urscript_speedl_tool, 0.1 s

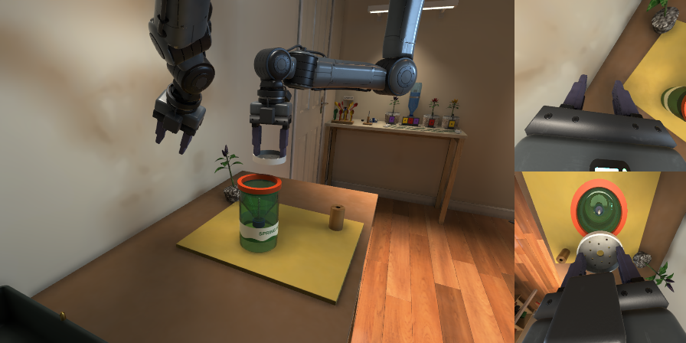R 35 194 712, 0 100 1, -96 0 29, 57. L -200 163 671, -37 79 50, 90 43 -2, 48. Base. Camera 443, 0 33 94, 100 -2 0

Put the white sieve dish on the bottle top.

speedl(in_tool([0.178, 0.043, 0.041, 0.04, 0.00, -0.45]), a=5) # right
rq_move(81) # right
speedl(in_tool([0.000, 0.000, 0.000, 0.00, 0.00, 0.00]), a=5) # left
rq_move(126) # left
set_base([0.000, 0.000, 0.00])
